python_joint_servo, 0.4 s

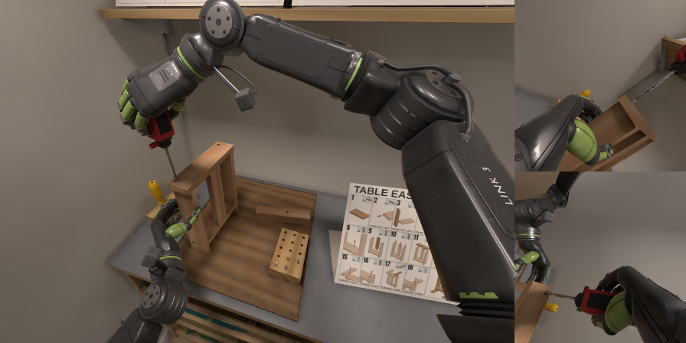R joints 111 17 -84 75 124 -56 -76, 525 91 458, 56 33 -76, -51 86 -1, 36, tips 8 19 124, 21 68 125, 2 71 125, -15 71 122, -34 69 110. L joints 12 22 -42 119 131 54 -25, 517 82 226, 80 -60 1, -60 -80 -1, 53, tips 14 -12 124, 21 -80 125, 4 -81 125, -13 -81 122, -27 -76 109. Torso joints 456. Base. Head -13 38. Camera 106 -18 638, 77 -17 -61, -22 -98 0
right.servo_j([1.945, 0.300, -1.472, 1.315, 2.169, -0.986, -1.329])
right.gripper.move(0.036)
right.move_thumb(0.008, 0.019, 0.124)
right.move_index(0.021, 0.068, 0.125)
right.move_middle(0.002, 0.071, 0.125)
right.move_ring(-0.015, 0.071, 0.122)
right.move_little(-0.034, 0.069, 0.110)
left.servo_j([0.202, 0.392, -0.741, 2.075, 2.280, 0.936, -0.434])
left.gripper.move(0.053)
left.move_thumb(0.014, -0.012, 0.124)
left.move_index(0.021, -0.080, 0.125)
left.move_middle(0.004, -0.081, 0.125)
left.move_ring(-0.013, -0.081, 0.122)
left.move_little(-0.027, -0.076, 0.109)
torso.move(0.456)
base.move(0.000, 0.000, 0.000)
head.move(-0.222, 0.659)

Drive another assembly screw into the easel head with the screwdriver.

right.servo_j([1.944, 0.303, -1.491, 1.329, 2.150, -0.969, -1.299])
right.gripper.move(0.020)
right.move_thumb(0.024, 0.080, 0.089)
right.move_index(0.020, 0.035, 0.110)
right.move_middle(0.004, 0.051, 0.119)
right.move_ring(-0.014, 0.063, 0.120)
right.move_little(-0.034, 0.068, 0.110)
left.servo_j([0.201, 0.387, -0.742, 2.075, 2.272, 0.944, -0.437])
left.gripper.move(0.039)
left.move_thumb(0.018, -0.065, 0.104)
left.move_index(0.020, -0.049, 0.117)
left.move_middle(0.004, -0.063, 0.121)
left.move_ring(-0.012, -0.073, 0.121)
